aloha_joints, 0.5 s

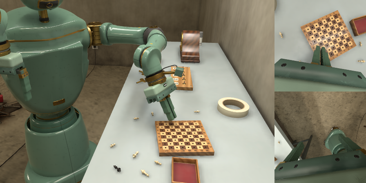R joints 139 51 -93 112 -110 125 -111, 486 -227 967, 0 0 -100, -77 -64 0, 110. L joints 114 30 -92 81 95 -95 96, 730 197 849, 47 13 -87, 25 -97 -1, 5. Torso joints 132. Camera 1190 -290 1283, -71 53 -46, 60 80 -1
[1.989, 0.528, -1.601, 1.410, 1.654, -1.652, 1.671, 0.04, 2.425, 0.887, -1.631, 1.962, -1.917, 2.188, -1.934, 1.00, 0.132]

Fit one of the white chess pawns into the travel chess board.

[1.974, 0.536, -1.580, 1.433, 1.678, -1.630, 1.576, 0.00, 2.425, 0.886, -1.631, 1.962, -1.917, 2.188, -1.933, 1.00, 0.132]
